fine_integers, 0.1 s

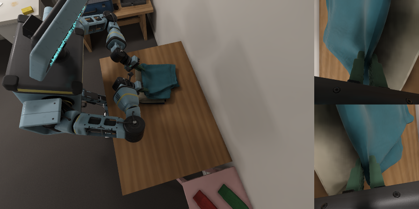R 458 -33 855, 68 7 -73, 73 -4 68, 11. L 456 134 857, 68 -15 -72, -73 2 -69, 10. Base. Camera 466 -478 1763, 6 34 -94, 99 -15 0
45771,-3277,85521,18179,18053,7886,1060,45579,13394,85654,-17477,18895,-8568,1007,0,0,0

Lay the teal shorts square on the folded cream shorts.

45722,-3280,85517,18124,18003,7948,561,45551,13403,85711,-17480,18913,-8551,584,-2,-3,-4
